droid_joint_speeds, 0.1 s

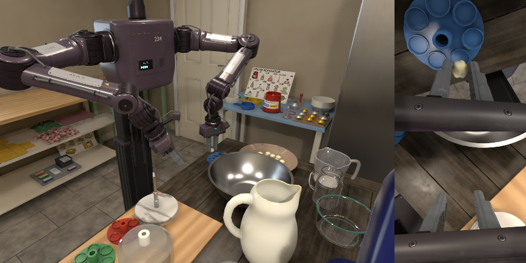R joints 88 64 -111 122 -38 -9 -100, 437 -123 153, 26 46 -85, 87 -50 0, 35. L joints 87 39 -121 117 -61 -16 -30, 344 148 57, 0 0 -100, -26 -97 0, 22. Torso joints 910. Base. Camera 1023 -602 618, -65 63 -43, 70 72 0

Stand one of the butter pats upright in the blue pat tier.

[0.00, 0.00, 0.00, 0.00, 0.00, 0.00, 0.00, 0.68, -0.15, -0.02, -0.09, -0.10, 0.18, -0.21, -0.12, 0.81, 0.001, 0.000, 0.000, 0.00]
